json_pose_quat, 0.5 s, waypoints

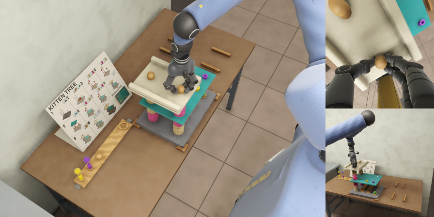R 631 -224 375, -1 0 -100, -48 -88 1, 21, tips 0 -22 176, 15 22 178, -15 21 177. Base. Camera 112 474 1501, 37 -42 -83, -76 -65 -1
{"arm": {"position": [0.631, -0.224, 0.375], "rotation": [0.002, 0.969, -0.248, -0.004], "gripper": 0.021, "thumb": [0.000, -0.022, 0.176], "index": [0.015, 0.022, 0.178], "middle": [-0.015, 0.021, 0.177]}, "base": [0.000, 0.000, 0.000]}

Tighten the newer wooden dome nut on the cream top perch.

{"arm": {"position": [0.634, -0.226, 0.376], "rotation": [0.004, 0.738, -0.675, -0.006], "gripper": 0.006, "thumb": [0.000, -0.011, 0.172], "index": [0.015, 0.013, 0.175], "middle": [-0.015, 0.016, 0.175]}}
